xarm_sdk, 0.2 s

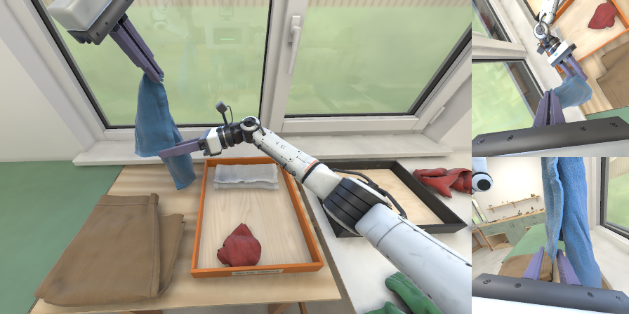R 545 207 208, -12 97 -22, 93 3 -36, 33. L 578 187 416, 45 -19 -87, -80 33 -49, 4. Base. Head 0 41. Camera 154 0 530, 75 0 -66, 0 -100 0
right.set_servo_cartesian([545.5, 206.8, 207.7, -121.7, -65.0, 36.2])
right.set_gripper_position(217)
left.set_servo_cartesian([577.6, 187.1, 416.2, -150.5, -0.2, -112.7])
left.set_gripper_position(25)
base.move(0.0, 0.0, 0.0)
head.move(0.1, 41.2)

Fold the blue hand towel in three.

left.set_servo_cartesian([577.6, 187.1, 416.4, -150.4, -0.1, -112.8])
left.set_gripper_position(0)
